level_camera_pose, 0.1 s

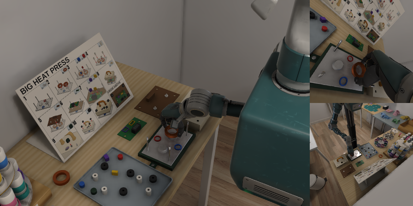R 54 968 943, 5 100 8, -75 -1 67, 32, tips 14 14 124, 15 78 125, 6 45 63, -10 43 56, -22 42 51. Base. Camera 1024, -1 66 75, 100 1 0
R514742486505600508425499567032t500500500i500500500m500500500r500500500l500500500 B500500500

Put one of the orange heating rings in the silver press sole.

R514746486505600508425498567017t501519497i502483497
